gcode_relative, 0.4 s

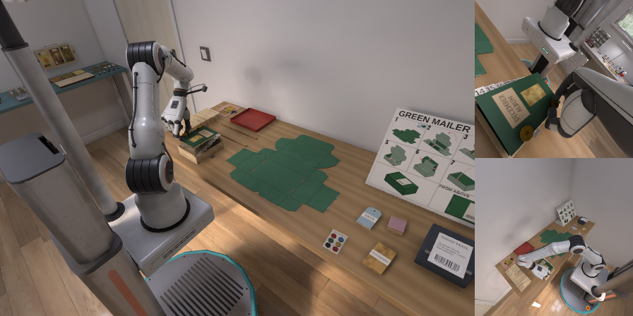R 405 325 89, 0 0 -100, -93 -36 0, 7, tips 24 46 155, 25 86 156, 9 64 89, -14 61 80, -31 60 72. Base. Camera -175 -634 749, 55 58 -60, 67 -74 -10

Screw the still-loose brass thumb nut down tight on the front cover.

G91 G1 X-1.2 Y-0.7 Z0.1 A0.0 B0.2 C11.5 S11.1
M100 (thumb) -1.0 -7.4 0.8
M100 (index) -0.9 5.3 0.4
